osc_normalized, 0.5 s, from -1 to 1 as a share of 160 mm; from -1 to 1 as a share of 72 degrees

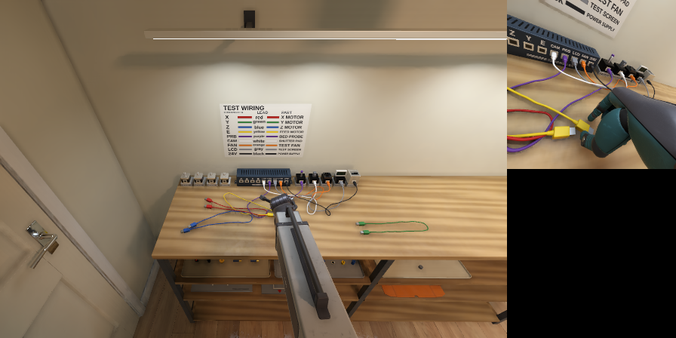R 651 -180 874, 14 11 -98, 61 -79 0, 7, tips 16 30 121, 16 67 123, 6 36 86, -9 31 78, -18 32 70. Base. Camera 35 145 1704, 74 -23 -64, -30 -95 0

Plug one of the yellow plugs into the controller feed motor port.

[0.015, 0.014, -0.059, 0.001, -0.001, -0.003, 0.99, -0.002, 0.039, -0.003, 0.005, -0.035, -0.006, 0.000, 0.000, 0.000, 0.000, 0.000, 0.000, 0.000, 0.000, 0.000, 0.000, 0.000, 0.000]
